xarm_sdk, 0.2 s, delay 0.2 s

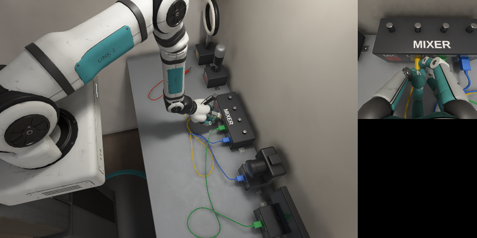R 563 210 51, 72 0 -70, -56 -59 -58, 17, tips 0 17 123, 18 -6 147, 3 11 148, 13 -17 91, -10 0 148. Base. Camera 291 -269 936, 11 49 -87, 97 -23 0
arm.set_servo_cartesian([563.1, 209.5, 51.4, -140.5, -25.2, -62.7])
arm.set_gripper_position(93)
arm.move_thumb(0.0, 16.9, 123.1)
arm.move_index(17.5, -6.2, 146.6)
arm.move_middle(3.4, 11.0, 147.6)
arm.move_ring(13.3, -16.8, 91.2)
arm.move_little(-10.4, 0.5, 147.5)
base.move(0.0, 0.0, 0.0)

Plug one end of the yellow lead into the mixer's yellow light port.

arm.set_servo_cartesian([584.9, 211.3, 57.9, -138.7, -25.6, -63.6])
arm.set_gripper_position(98)
arm.move_thumb(0.0, 18.9, 121.1)
arm.move_index(18.2, -5.7, 146.7)
arm.move_middle(0.1, -11.1, 135.3)
arm.move_ring(12.8, -16.8, 93.1)
arm.move_little(3.2, -6.8, 139.0)
base.move(-0.4, 0.0, 0.0)
